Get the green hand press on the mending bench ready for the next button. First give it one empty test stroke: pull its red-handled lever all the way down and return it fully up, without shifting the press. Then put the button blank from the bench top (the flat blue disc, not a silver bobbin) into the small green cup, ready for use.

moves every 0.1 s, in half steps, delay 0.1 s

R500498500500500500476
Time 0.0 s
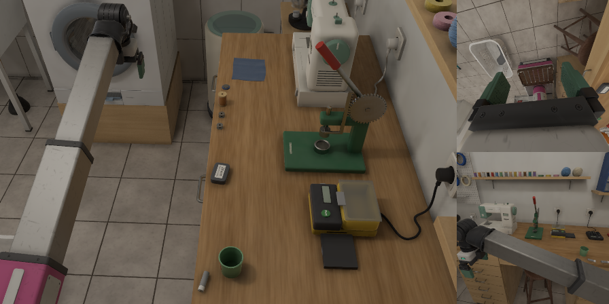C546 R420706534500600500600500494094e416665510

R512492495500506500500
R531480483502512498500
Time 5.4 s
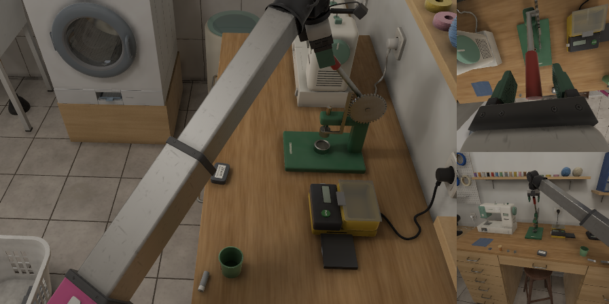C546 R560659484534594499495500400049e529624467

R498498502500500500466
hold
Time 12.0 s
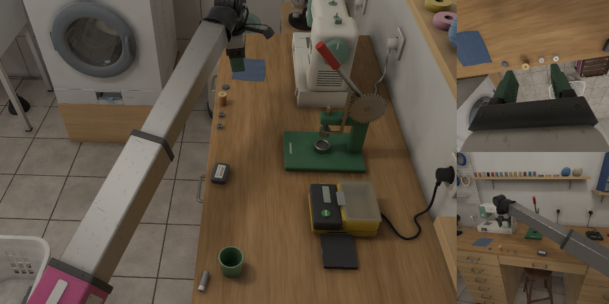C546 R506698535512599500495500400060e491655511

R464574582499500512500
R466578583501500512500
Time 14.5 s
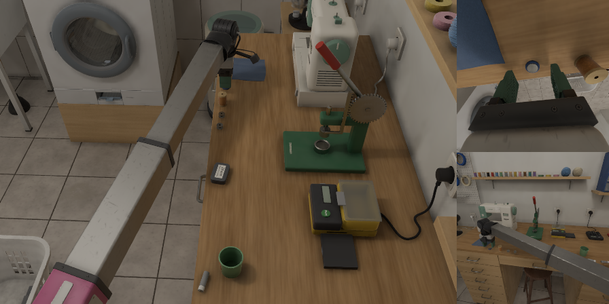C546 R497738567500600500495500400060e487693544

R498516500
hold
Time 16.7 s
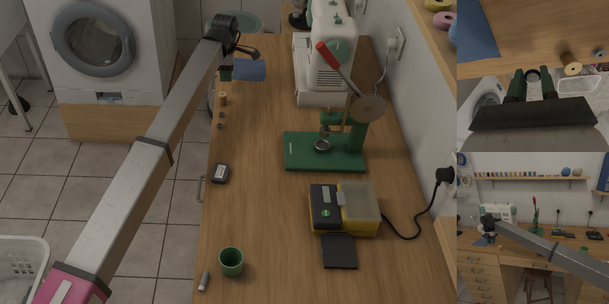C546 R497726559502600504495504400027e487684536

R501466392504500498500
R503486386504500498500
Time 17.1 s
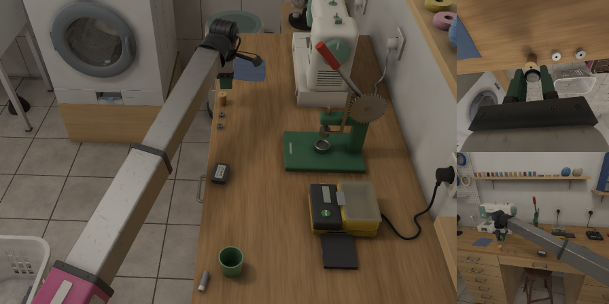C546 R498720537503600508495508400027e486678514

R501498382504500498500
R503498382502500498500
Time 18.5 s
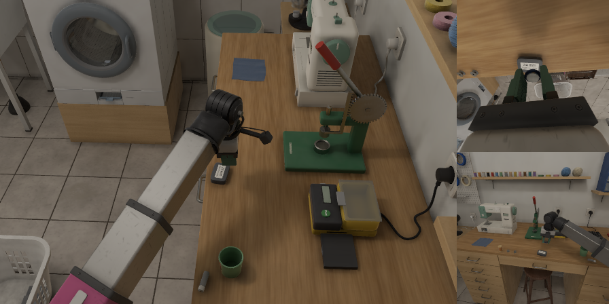C546 R500720453506599510495511401027e484679431

R503498382496502502500
R501498382496502502500
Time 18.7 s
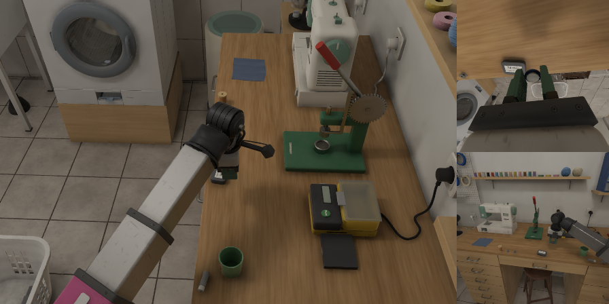C546 R500720441505599509495509401027e484680420

R501498382494500502500
R501500382494500502500
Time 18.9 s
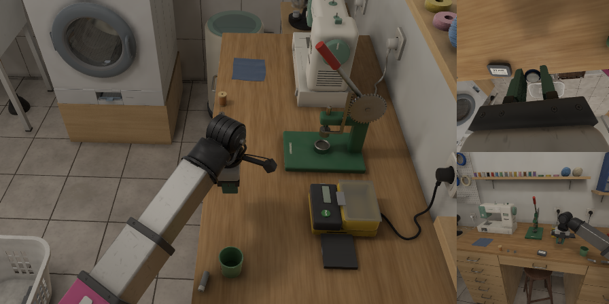C546 R500720429505600508494508400027e484680409

R501498382494500502500
R501498382494500502500
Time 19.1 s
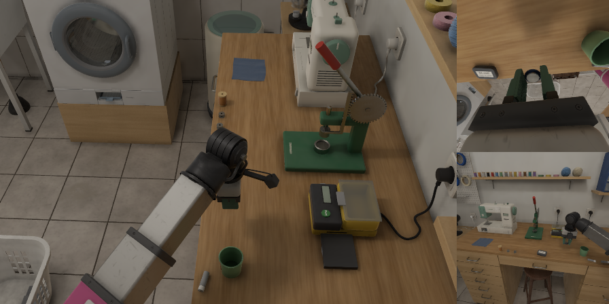C546 R501720416504600506494506400027e483680398

R501502382494500504500
R501510386494500504500
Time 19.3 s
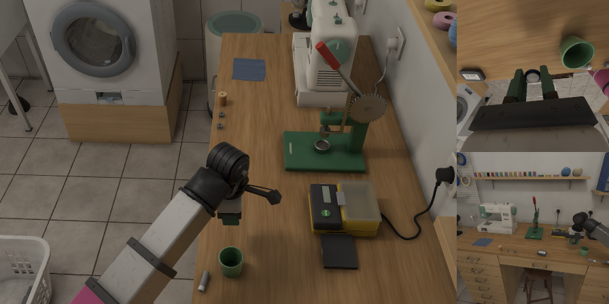C546 R501720404503600504495504400027e483681388

R500522406494500504500
R499530432
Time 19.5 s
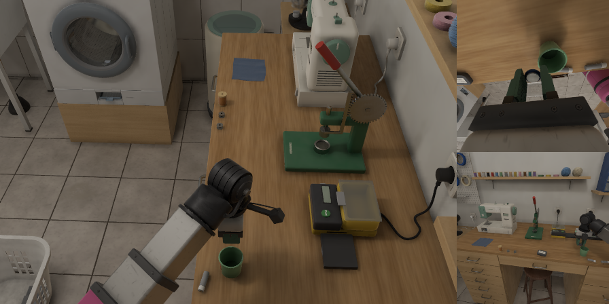C546 R501722393502600503495503400027e484682378

R500532464496500502500
R501528484
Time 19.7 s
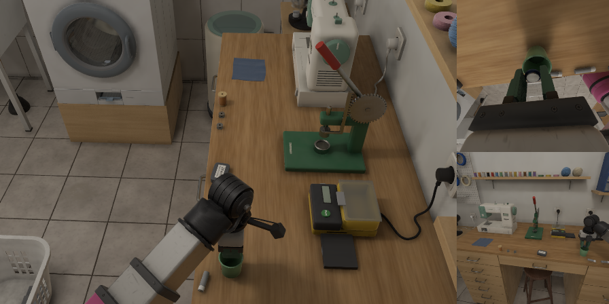C546 R501725387501600501494501400027e483685371

R500516498498500502500
hold
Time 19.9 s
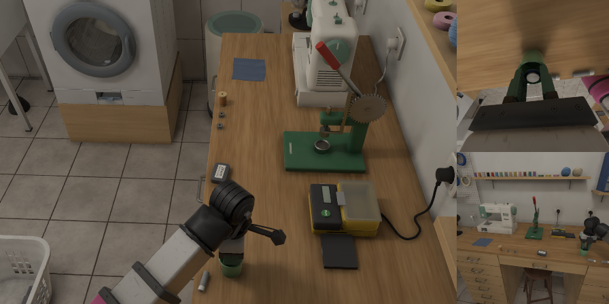C546 R501728386500600500495500400027e484688370

hold
hold
hold
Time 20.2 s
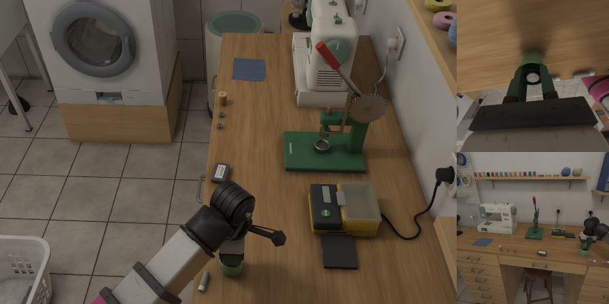C546 R501728386500600500494500400027e484688370

hold
R498498502
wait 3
R498498502500500500540
R498498502500500500540
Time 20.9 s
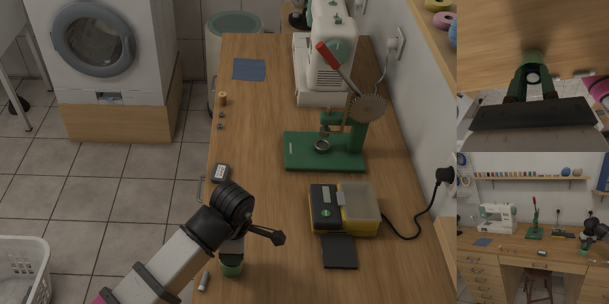C546 R501728386500600500494500400027e484688370

R500498502500500500538
hold
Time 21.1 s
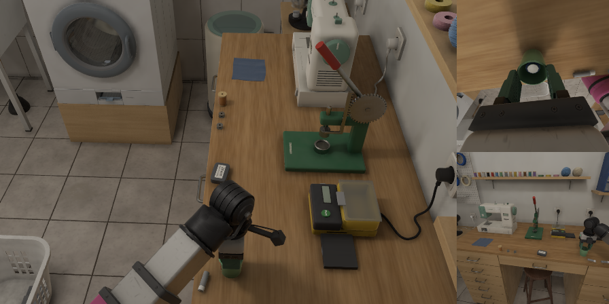C546 R501728386500600500494500400063e484688370

hold
hold
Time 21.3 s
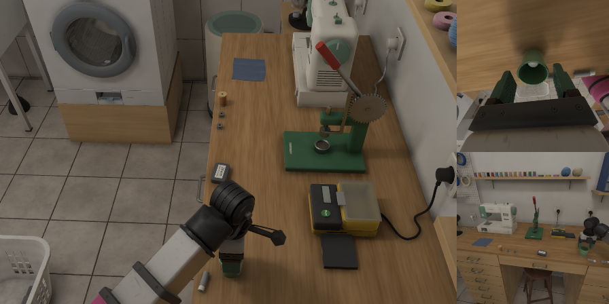C546 R501728386500600500494500400070e484688370

R498484500500500498500
R496460502504500496500
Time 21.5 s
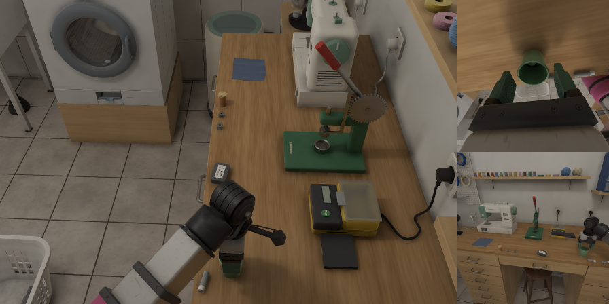C546 R501728386500600500494500400070e484688370

R488430503506500492500
R478408505508500490500
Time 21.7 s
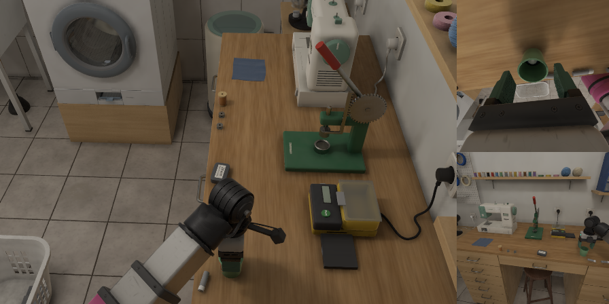C546 R501725386501600501495501400070e483685370

R468406505508500490500
R466420502508500492500
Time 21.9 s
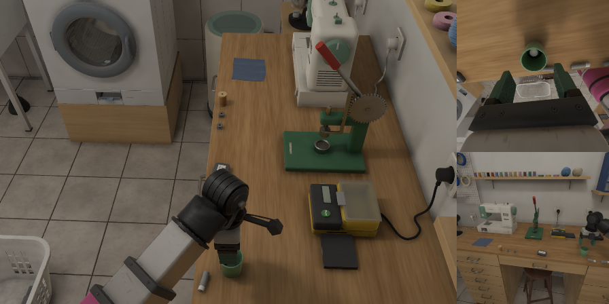C546 R499716386504600504495504400070e480678369

R474448503506500494500
R486474501
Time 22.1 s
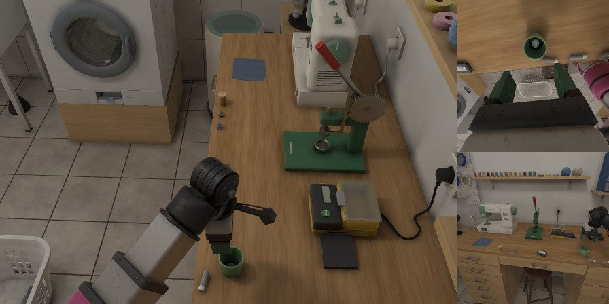C546 R495708387507599507495507400070e476671368

hold
hold
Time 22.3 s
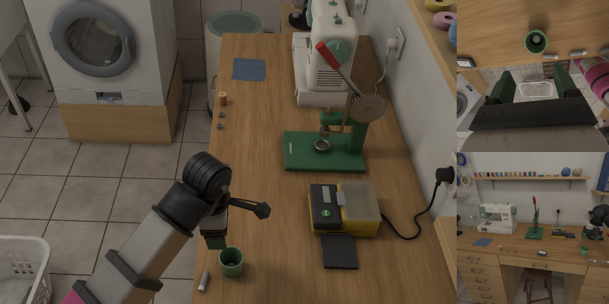C546 R494705387509599508495509401070e474668367

hold
hold
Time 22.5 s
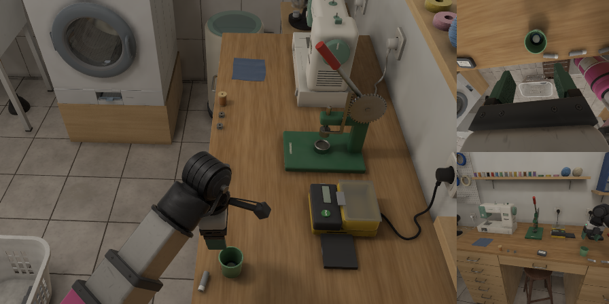C546 R494705387508599508495509401070e474668367

R500498502
hold
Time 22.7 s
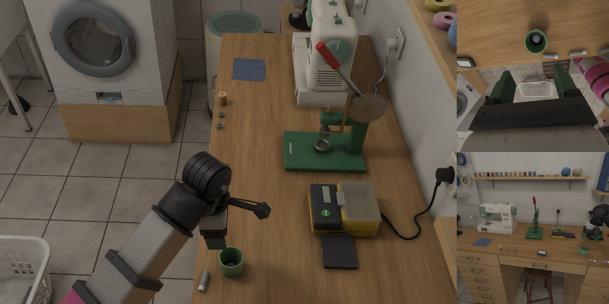C546 R494705387508599508495509401070e474668367

hold
hold
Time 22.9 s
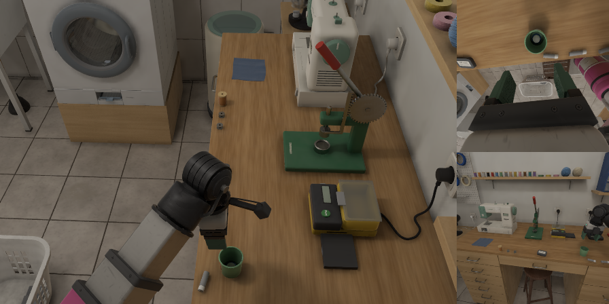C546 R494705387508599508495509401070e474668367

hold
hold
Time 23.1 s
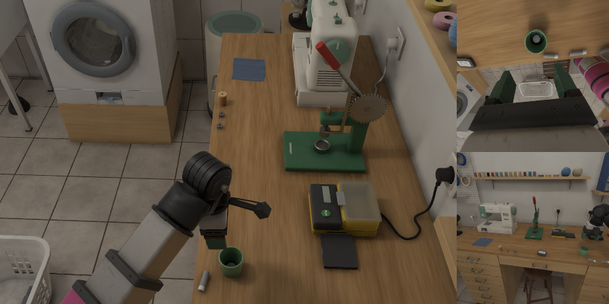C546 R494705387508599508495509401070e474668367

done
